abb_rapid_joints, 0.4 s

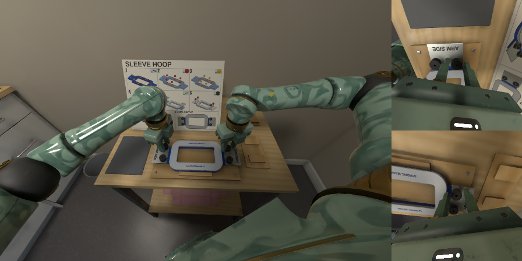R joints 95 67 -98 132 -130 99 -140, 368 -268 51, 0 0 -100, -8 -100 0, 33. L joints 80 2 -75 81 112 -124 167, 478 -44 52, 0 0 -100, 75 -66 0, 33. Torso joints 290. Base. Head -24 48. Camera 157 -33 473, 60 -27 -75, -41 -91 0
T_ROB_R: MoveAbsJ [94.9,66.8,-97.9,132.2,-129.5,98.7,-139.7], vmax, fine, tool0;
T_ROB_R: g_MoveTo 33.3;
T_ROB_L: MoveAbsJ [79.9,2.2,-75.5,81.3,111.5,-124.0,166.7], vmax, fine, tool0;
T_ROB_L: g_MoveTo 32.8;
Set_torso [289.7];
Set_base [0.0,0.0,0.0];
Set_head [-24.4,48.4];

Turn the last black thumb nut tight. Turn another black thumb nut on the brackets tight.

T_ROB_R: MoveAbsJ [95.5,66.8,-98.5,132.3,-129.2,98.5,-145.0], vmax, fine, tool0;
